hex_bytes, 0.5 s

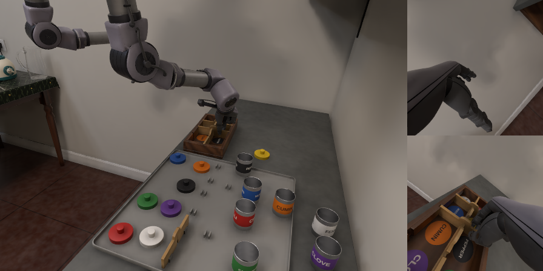R 89 461 913, -3 100 6, 25 -5 97, 4, tips 15 36 124, 21 55 126, 5 55 125, -12 43 55, -28 40 51. L -298 372 1299, -31 89 33, -50 14 -85, 96, tips 15 12 123, 26 -105 124, 5 -106 125, -16 -106 122, -40 -102 103. Base. Camera 503, 2 47 88, 100 -5 0

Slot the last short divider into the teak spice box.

800800800800800800CD37FF7AA80A8078617F48008727FD8007E785D80D7DA860800800800800800800000800800800800800800800800800800800800800800800800800800
